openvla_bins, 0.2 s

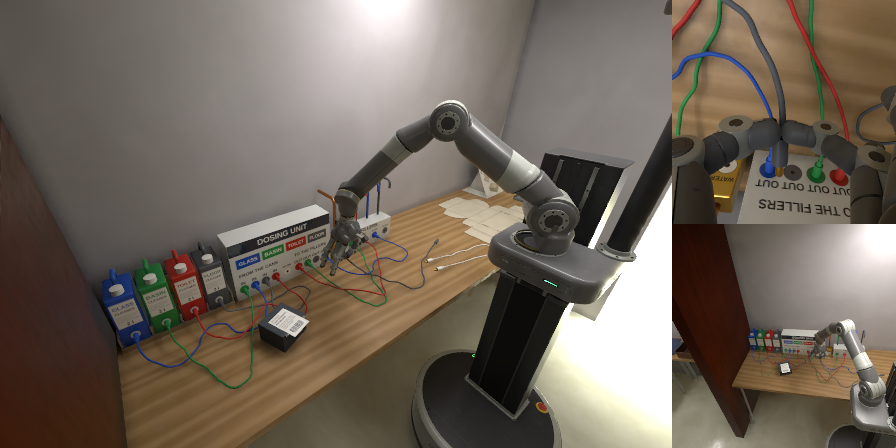R 39 134 1212, -2 84 54, -76 34 -56, 0, tips 0 -15 158, 30 95 176, 0 8 161, -30 95 176. Base. Camera 841, -1 -88 -48

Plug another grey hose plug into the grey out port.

99 153 138 130 134 129 0 128 128 128 128 128 128 128 128 128 128 128 128 128 128 128
